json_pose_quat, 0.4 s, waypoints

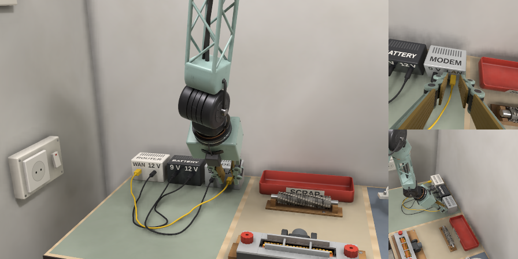R 531 -760 56, 0 -65 -76, -100 -1 1, 30. Camera 292 296 525, 29 -91 -29, -96 -29 -4
{"arm": {"position": [0.531, -0.760, 0.056], "rotation": [0.248, 0.667, -0.659, 0.243], "gripper": 0.030}}

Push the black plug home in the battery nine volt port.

{"arm": {"position": [0.531, -0.733, 0.093], "gripper": 0.059}}
